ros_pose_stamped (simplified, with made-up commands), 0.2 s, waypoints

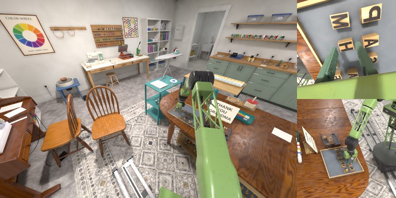R 1002 219 38, 1 0 -100, 94 -34 0, 43. Base. Camera 20 228 879, 75 31 -59, 38 -93 0
pose: {position: {x: 1.0019, y: 0.2188, z: 0.0378}, orientation: {x: 0.820, y: 0.573, z: 0.002, w: 0.001}}
gripper: {position: 0.0428}
base: {forward: 0.0000, left: 0.0000, turn_left: 0.000}

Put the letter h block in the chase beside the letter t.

pose: {position: {x: 1.0020, y: 0.2189, z: 0.0230}, orientation: {x: 0.820, y: 0.573, z: 0.002, w: 0.001}}
base: {forward: -0.0002, left: -0.0002, turn_left: 0.000}
